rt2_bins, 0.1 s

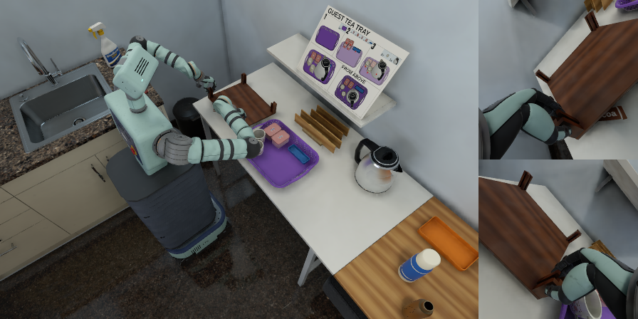R 463 -49 84, -9 0 -100, 99 -7 -9, 18, tips 13 24 104, 19 54 105, 3 55 105. L 484 247 84, -9 1 -100, -99 7 9, 18, tips 13 -24 104, 19 -54 105, 4 -55 106. Base. Camera -116 -968 1318, 29 48 -83, 79 -61 -8

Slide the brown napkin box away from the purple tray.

0 140 128 128 128 128 128 244 128 128 128 128 128 128 128 128 128 140 127 128 128 128 128 245 129 127 128 128 128 128 128 128 128 128 128 128
